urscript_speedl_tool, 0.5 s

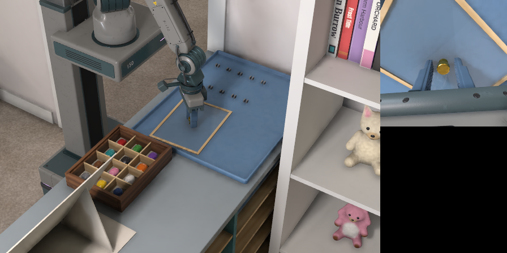R 3 1268 1504, 1 100 0, -27 0 96, 34. Base. Camera 1291, 0 65 76, 100 0 0

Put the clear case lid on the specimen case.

speedl(in_tool([0.000, 0.000, 0.001, 0.00, 0.00, 0.00]), a=5)
rq_move(254)
set_base([0.000, 0.000, 0.000])
